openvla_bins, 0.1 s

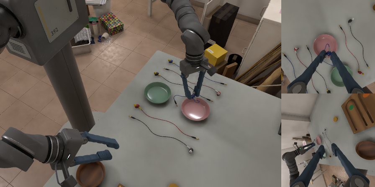R -89 161 666, 68 17 71, -51 81 29, 26. L 213 1 951, 10 78 61, -92 30 -24, 19. Camera 1654, 0 -61 -79

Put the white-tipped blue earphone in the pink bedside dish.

128 128 128 128 128 128 53 129 130 129 128 128 128 0
